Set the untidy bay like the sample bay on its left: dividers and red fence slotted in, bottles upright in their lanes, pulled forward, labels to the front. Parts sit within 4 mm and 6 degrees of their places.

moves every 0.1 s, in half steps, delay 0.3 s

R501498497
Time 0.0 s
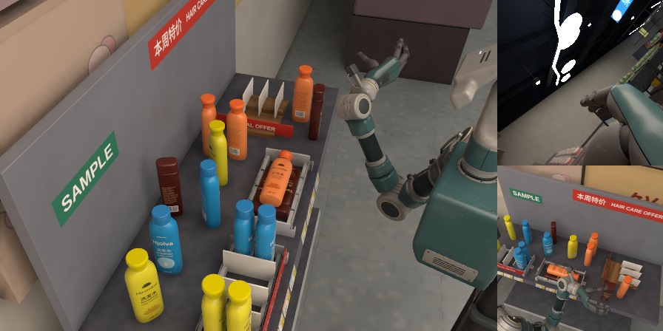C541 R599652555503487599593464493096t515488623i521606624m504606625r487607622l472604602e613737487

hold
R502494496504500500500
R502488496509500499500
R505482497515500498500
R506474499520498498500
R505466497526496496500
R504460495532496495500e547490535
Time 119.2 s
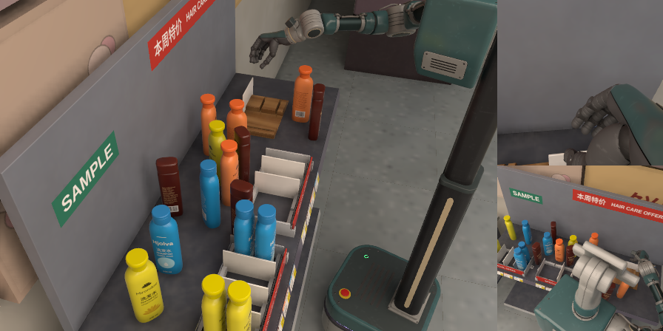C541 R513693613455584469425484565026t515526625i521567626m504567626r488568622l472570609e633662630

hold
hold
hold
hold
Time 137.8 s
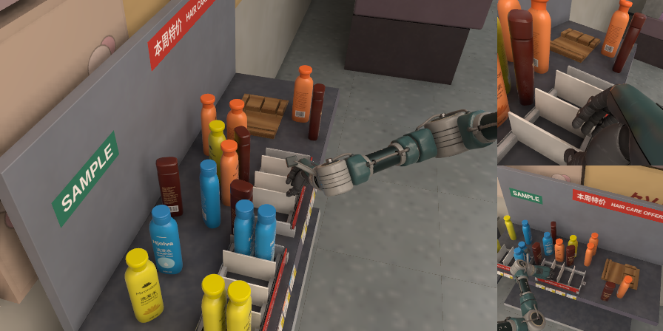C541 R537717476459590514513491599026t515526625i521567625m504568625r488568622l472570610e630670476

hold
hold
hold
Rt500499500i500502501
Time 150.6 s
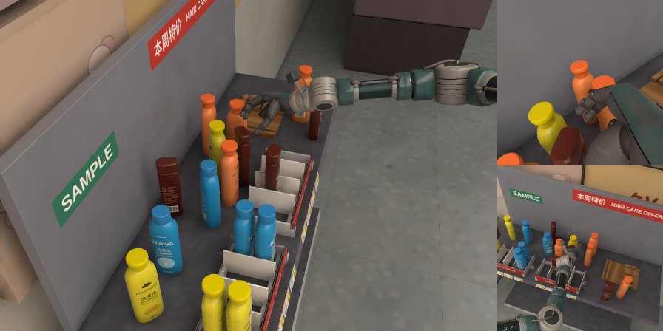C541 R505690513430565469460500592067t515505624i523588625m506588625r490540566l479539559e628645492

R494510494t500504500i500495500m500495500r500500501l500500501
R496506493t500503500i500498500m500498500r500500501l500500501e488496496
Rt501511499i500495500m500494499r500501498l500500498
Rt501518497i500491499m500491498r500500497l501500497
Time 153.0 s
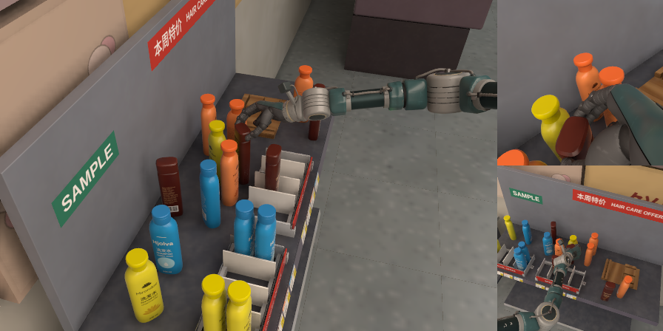C541 R501690511429565472462500593049t515516624i523580625m506579625r490541558l479541553e626646491

R547442515500518500500r500501499l500501499
R572468528500520500500
R593488536500520500500
R602496538500520500500e581498520
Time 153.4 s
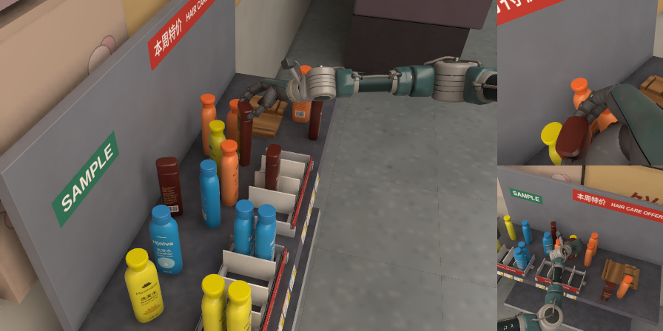C541 R506673513426565480474499596049t515516624i523580625m506579625r490542557l478541552e631642495

R600496527500522500500e579494517
R592496508501526502500e569500509
R576498474500526500500e548508501
R552500439500528500500e518516495
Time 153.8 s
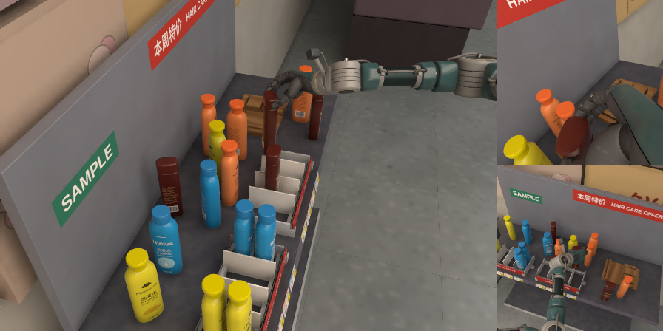C541 R526672521424565492489499599049t514516624i523580625m506579625r490542556l478542551e648642499

R525498411500526500500e484526489
R503498392500524500500e452534480
R489498384500522500500e434538473
R484500385500520500500e423538468
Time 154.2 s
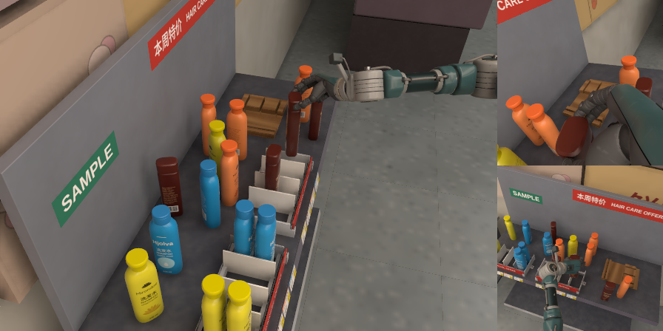C541 R538672512424565507509499600049t514516624i523580625m506579625r490542556l478542551e653645498

R487500400500516500500e429532466
R489498422500512500500e442524472
R494498449500508500500e462514481
hold
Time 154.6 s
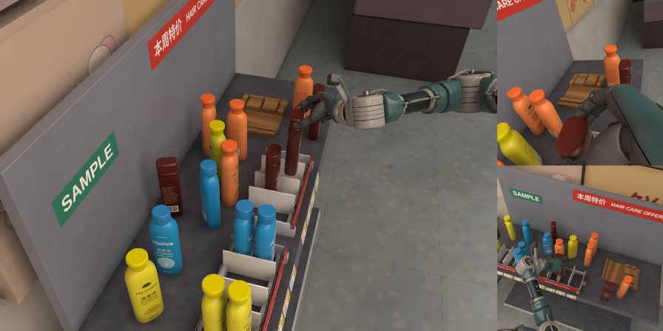C541 R536672491426565518523499597049t514516624i523580625m506579625r490542556l478542551e638652492

hold
hold
R500498496
hold
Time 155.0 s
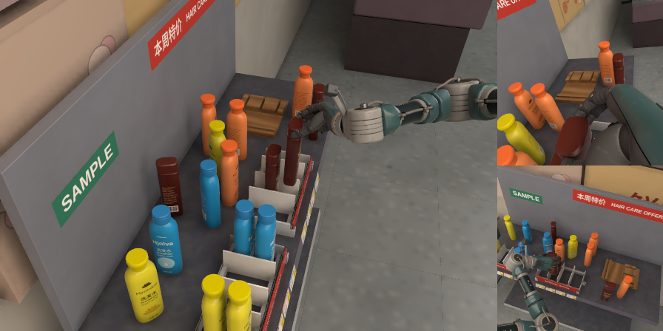C541 R536672485427565521526499596049t515516624i523580625m506579625r490542556l478542551e634654490

R497498495
hold
R500498496
hold
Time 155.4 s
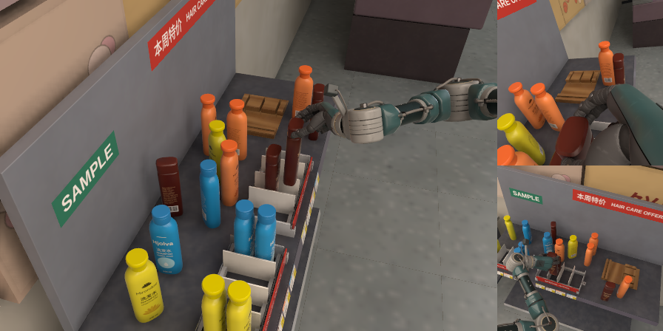C541 R535672485427565520526499597049t514516624i523580625m506579625r490542556l478542551e633654490

hold
R498512497
R494530494
R494556494
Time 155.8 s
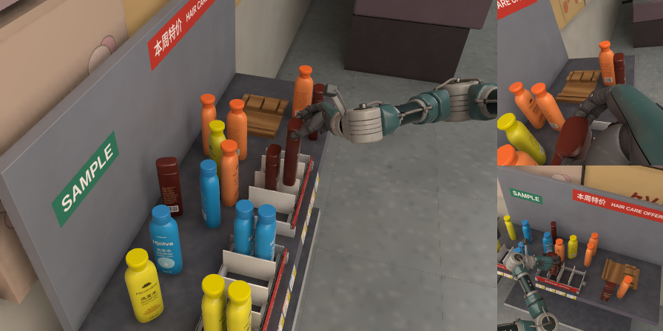C541 R535672485427565520526499597049t514516624i523580625m506579625r490542556l478542551e633654490

R494576494502500499500e505524485
R497584495e507524484
R500576496e507524484
R502556496e507520489
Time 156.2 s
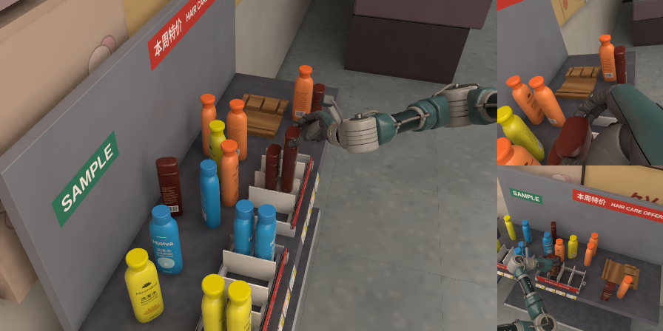C541 R534683485427566521526499596049t515516624i523580625m506579625r490542556l478542551e634658487

R502534496e505512492
R501516497e502504496
R500508496t502518497i500492499m500491498
R501502497t501506500i500497500m500497500
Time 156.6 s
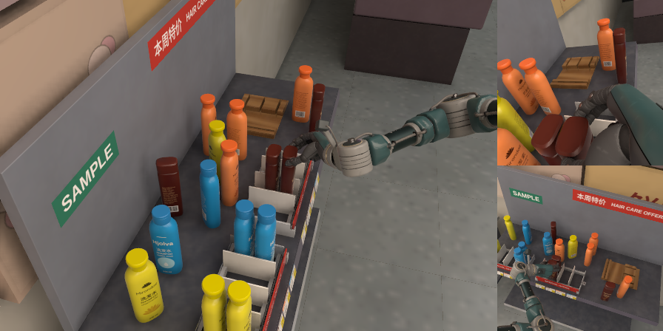C541 R533696485427565521526499596049t514516624i523580625m506579625r490542556l478542551e635662484

Rt500499500i500501500m500501500
Rt499499500m500501500
Rt499499500i500502500m500502500
Rt499498500i500502500m500502500
Rt500494500i500505500m500505500r500499501l500499501
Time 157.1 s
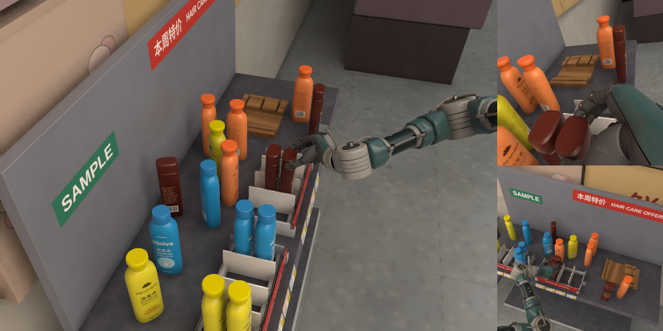C541 R533697485427565521526499596053t515513625i523582625m506581625r490542556l478542551e635662484

Rt500493500i500507500m500507500r500499504l500500503
Ri500505500l500499504
Rm500502500r500499507l501498506
Ri500499500m500499500l501497504
Rr500499505l500499502
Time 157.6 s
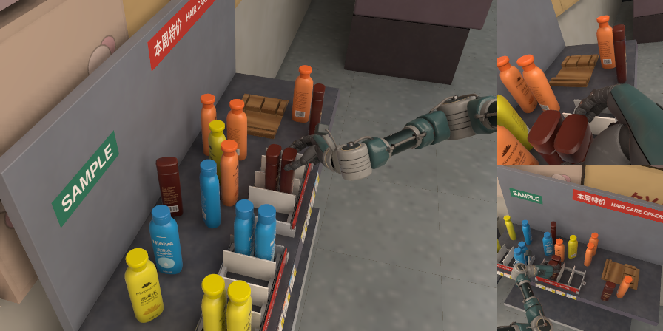C541 R533697485427566521526499596065t515508625i523588625m506587625r490541559l478542553e635662484

Rr500500502l500500502
hold
Rr500500501
hold
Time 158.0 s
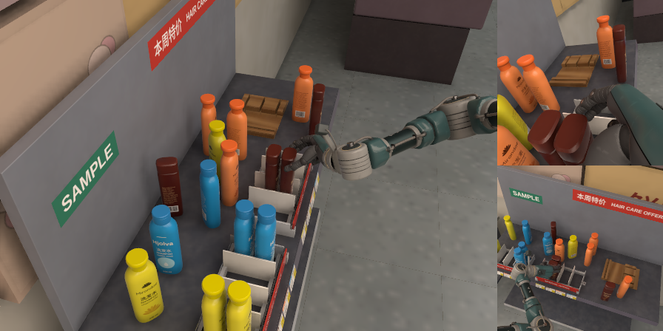C541 R533697485427566521526499596067t514506625i523588625m506587625r490540565l478539558e635662484

hold
hold
R502498499
hold
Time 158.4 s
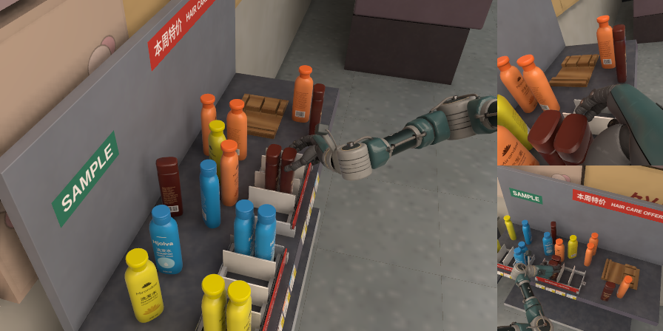C541 R533697485427566521526499596067t514506625i523588625m506587625r490540566l478540559e635662484

hold
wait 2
R513480494i500501500m500501500
R521460492500498500500t501501500i500499500m500499500
R511446495500490500500t501505500i500497500m500497500r500500499
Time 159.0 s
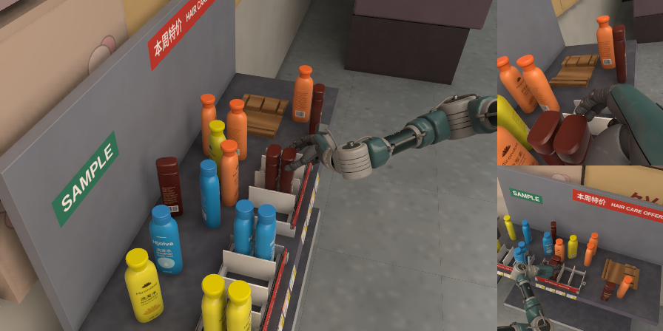C541 R534697485427566521526499596067t514506625i523588625m506587625r490540566l478540559e635662484

R489444502500482500500t500501500i500499500m500499500r500500499e511468529
R456446516500468500500t500506500i500497500m500497500e504456533
R425454524500454500500t500499500i500501500m500501500r500500501e499450532
R404470532499446498500r500500501e489452524
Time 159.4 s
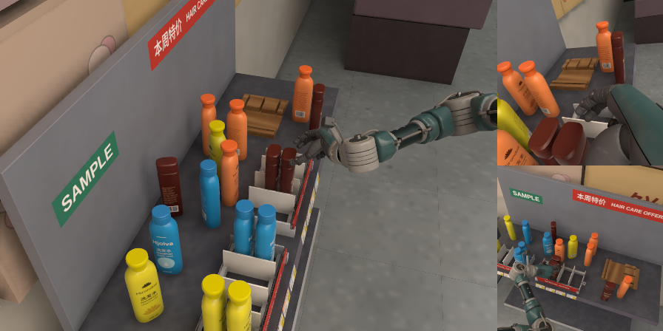C541 R536689484426565517522499598063t515508625i523586625m506586625r490540566l478540559e638659488

R395486533499444498500e476458515
R395496533499444498500e463460509
R402500528500448500500e450458503
R421498524500458500500t500499500e450462499
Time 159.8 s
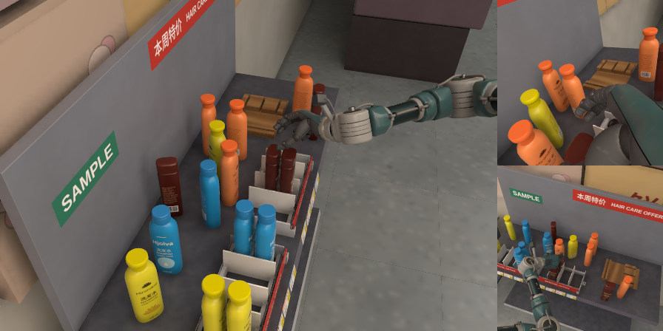C541 R520682489425566493490500599063t515508625i523586625m506586625r490540566l478540559e635649493

R444496516500470500500e457468496
R472496508500484500500e475480497
hold
hold
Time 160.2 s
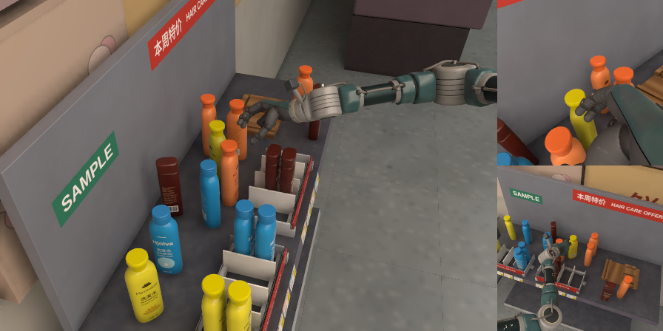C541 R501681494432566468458500591064t515508625i523587625m506586625r490540566l478540559e625641493

hold
R500500496
hold
R500500496
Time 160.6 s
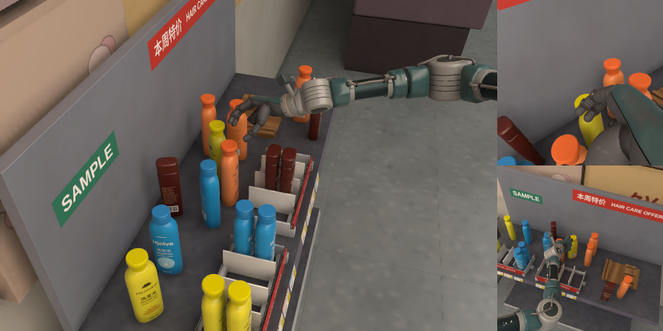C541 R499681495433566465454500589064t515507625i523587625m506586625r490540566l478540559e624640493

R500500496
hold
hold
hold
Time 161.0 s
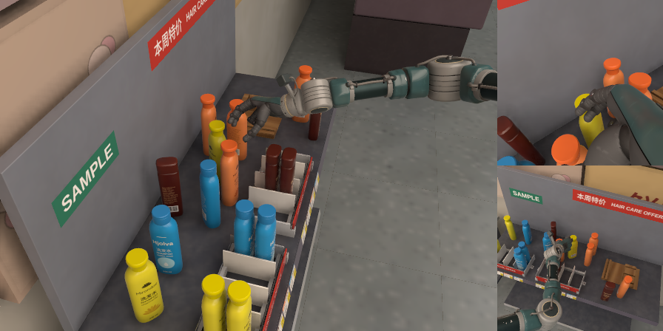C541 R499681495433566465454500589064t515507625i523587625m506586625r490540566l478540559e624640493

R493512493t500504500i500495500m500495500
R486528490
R480540484i500495500
R478542483i500499500
R482536486t500509499i500496500m500495499r500500498l501500499
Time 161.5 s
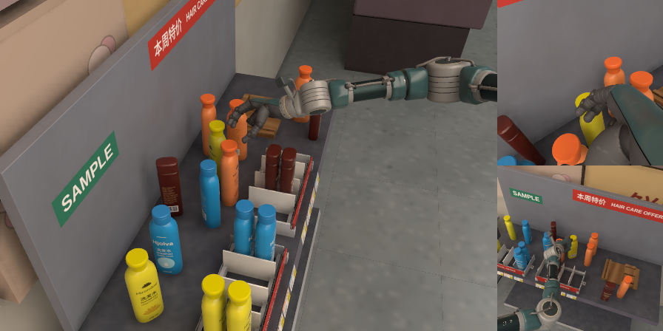C541 R497684494433566465454500589058t515510625i523583625m506583625r490540566l478540559e622642491

R488524489t500504500m500497500r500500499l501500500
R495514492t500504500i500495500m500495500r499500500
R497508495t500501500i500499500m500499500r500500501
Rt500509499i500496500m500496499r500500499l500500499
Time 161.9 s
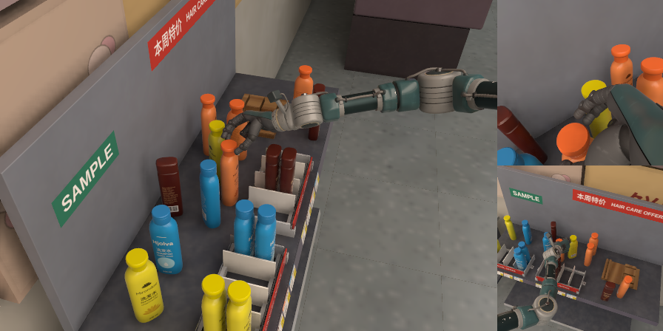C541 R493691492433566465454500589048t515516624i523579625m506579625r490540565l479540559e618646487

Rt501518497i500491499m500492498r500500497l500500497
Rt502523495i499488498m500489497r500500497
Rt500495501i500499500m500501501r500500502l500500501
R502498496r500500502l500500502
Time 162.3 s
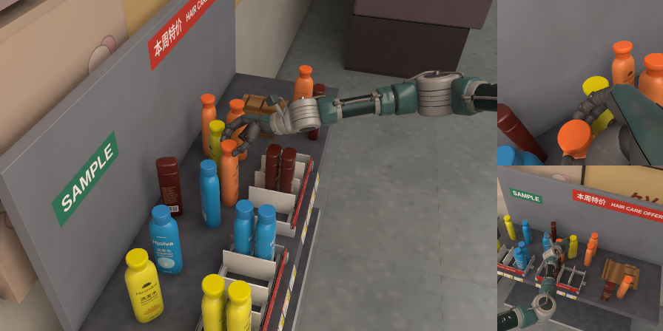C541 R492693492433566465454500589038t515522624i523576625m506575624r490540565l479540558e617647486

Rt500493501m500503501r500500502
R503498498r500500501l500500501
R505498497t500499500m500501500
Rt500501500i501500500
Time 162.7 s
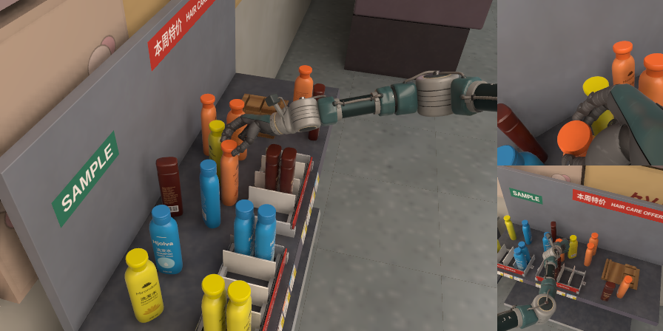C541 R492693492433566465454500589042t515518625i523576625m506575625r490540565l478540559e617647486

R502498496m500499500
hold
hold
Rt500506500i499494500m500495500
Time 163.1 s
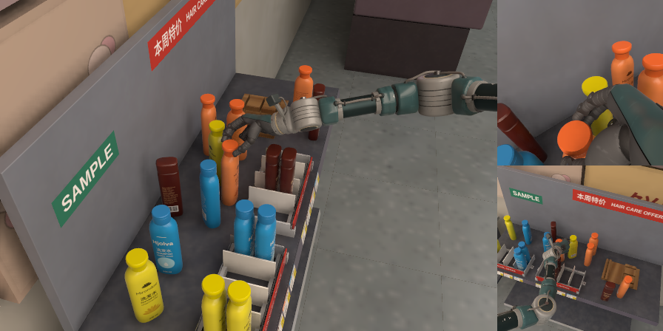C541 R493692492433566465454500589043t515518625i524576625m506576625r490540566l478539559e618647486

hold
Rm500495500
Rt500505499i500497499m500499499
Rt501514497i499494498m500495498r500501498l501500499
Rt502523494i499490497m500492497r500500497l501500497
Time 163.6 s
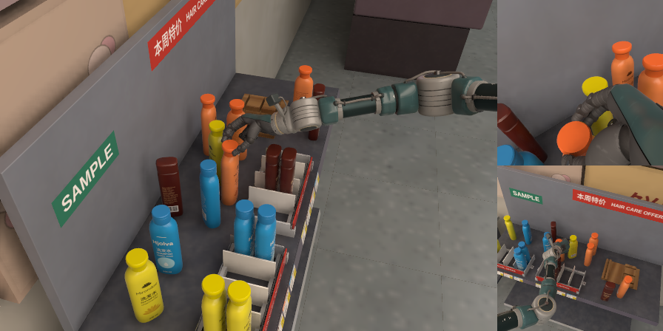C541 R493692492433566465454500589038t515520625i524573626m506572625r490540566l478539559e618647486

R502486496t502524493i499487497m500490497
R503460498m500489497r500500497e503476512
R510428505r500500497l501500498e513460525
R525402513501500502500t504522494l501501498e525450536
R538398519r500500497l500501498e536450539
R546404525e542452537
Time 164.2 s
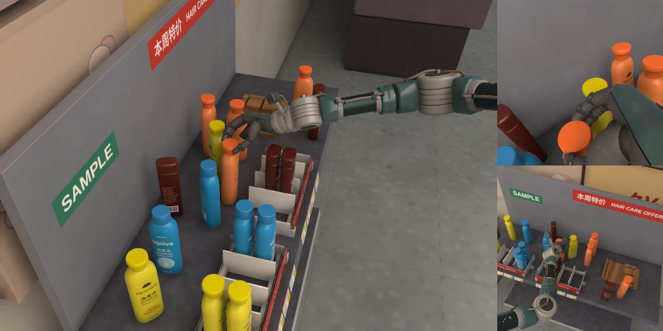C541 R493688492433566465454501589035t514522624i524573625m506572625r490540563l479540556e619643489

R556430533500500500500r500501497l500500498e553458535
R573460544e566468534
R586484547500502500500r500501498l500501498
R597496545
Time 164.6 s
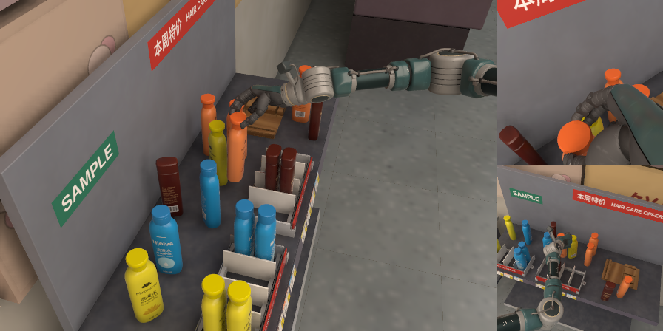C541 R501669497433566465454500589035t514522624i524573625m506572625r490540560l479541554e629633497

R601502526
R603508499t504523494r499501499l500501499
R590508479e584492506
R569508475
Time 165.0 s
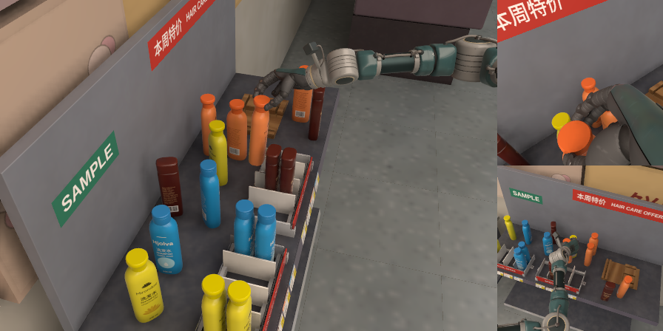C541 R519666507432566466455500589035t514522624i524573625m506572625r490541557l478541552e648631502

R543504482r500501499
R518502491
hold
hold
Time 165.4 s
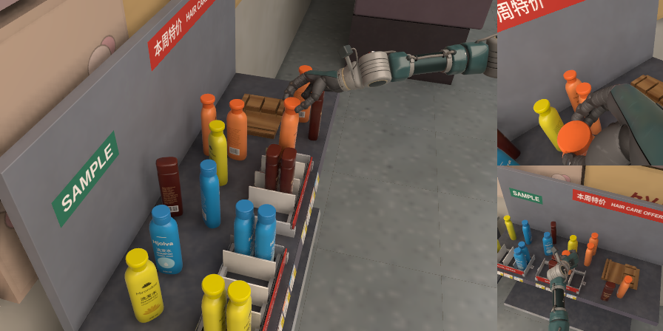C541 R537668504432566466455500589035t515522624i524573625m506572625r490542556l478542551e663630503

hold
hold
R506508494503502501500
R509524492
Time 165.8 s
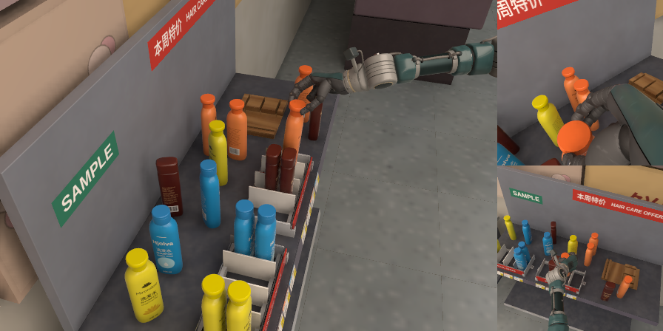C541 R537668504433566466455500589035t515522624i524573625m506572625r490542556l478542551e663630503

R509552492500504500500
R507572493500504500500
R506584494
R504578495e493536488
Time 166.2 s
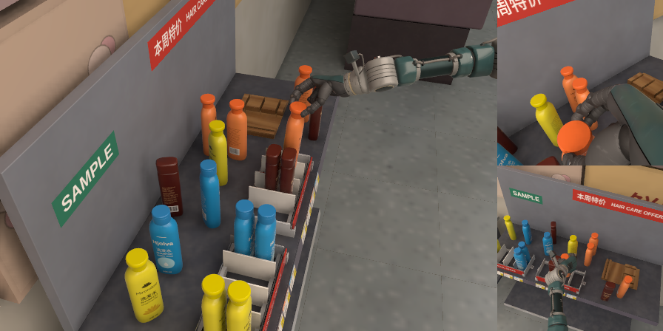C541 R539672503432566467456499590035t515522624i524573625m506572625r490542556l478542551e664633502

R502558496e495526492
R501534494e494516494
R502514496
hold
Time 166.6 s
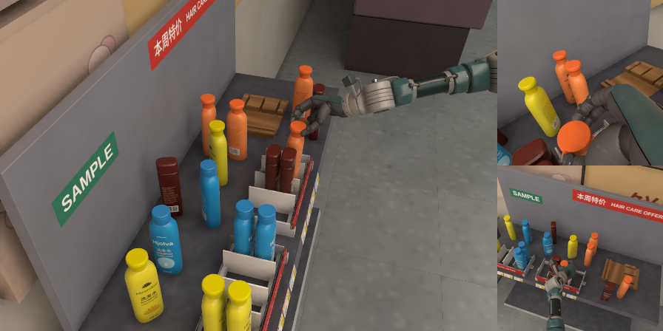C541 R539688503432566468457500590035t515522624i524573625m506572625r490542556l478542551e663641500

hold
hold
hold
hold
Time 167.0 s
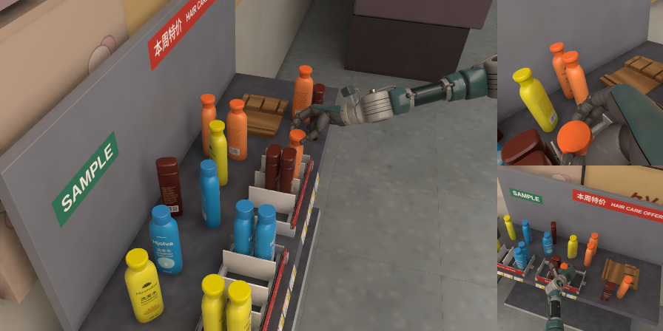C541 R539692503432566468457499591035t515522624i524573625m506572625r490542556l478542551e663642499

R498496497
hold
hold
R501496497
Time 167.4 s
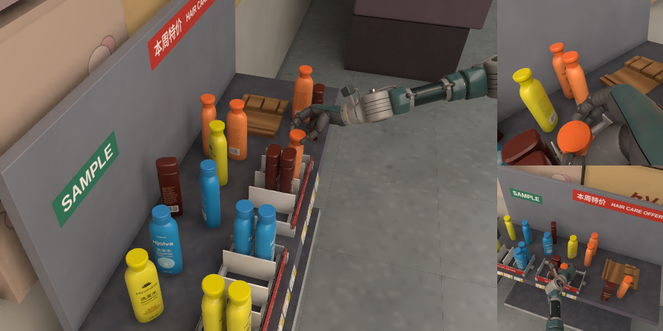C541 R539692503432566468457499591035t515522624i524573625m506572625r490542556l478542551e662642499

hold
hold
hold
R500496500499500498500
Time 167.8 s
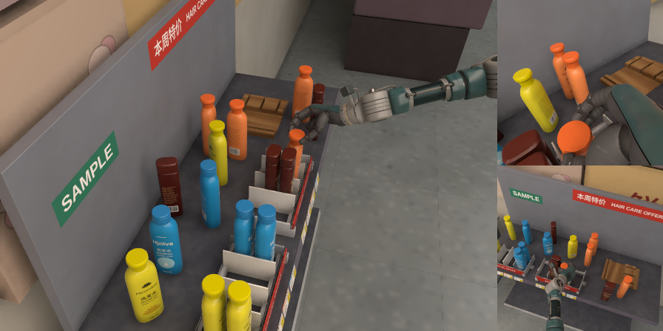C541 R539692503432566468457499591035t515522624i524573625m506572625r490542556l478542551e662642499

R498498501
R498498501497500499500
R502502499
R502502499t503517496i498490498m499492497
